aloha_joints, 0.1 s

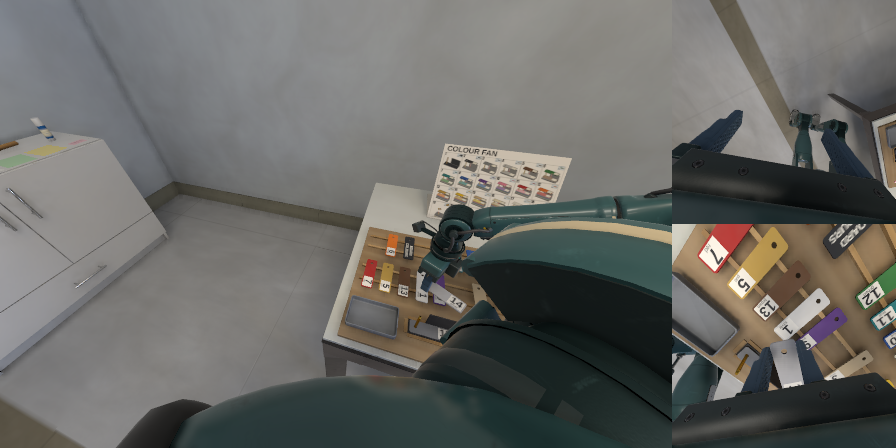R joints 80 104 -112 123 -107 63 15, 243 -450 103, 0 -1 -100, 14 -99 1, 34. L joints 140 64 -123 105 113 -98 36, 405 339 400, 0 0 -100, 0 -100 0, 110. Torso joints 342. Base. Head -35 41. Camera 99 -48 612, 62 -43 -66, -57 -82 0
[2.445, 1.116, -2.148, 1.831, 1.969, -1.704, 0.634, 1.00, 1.398, 1.815, -1.956, 2.155, -1.868, 1.095, 0.266, 0.31, 0.342, 0.000, 0.000, 0.000, -0.602, 0.720]

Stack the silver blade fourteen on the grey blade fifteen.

[2.445, 1.115, -2.148, 1.830, 1.969, -1.705, 0.634, 1.00, 1.366, 1.851, -1.996, 2.312, -1.978, 1.092, 0.166, 0.27, 0.341, 0.000, 0.000, 0.000, -0.601, 0.720]
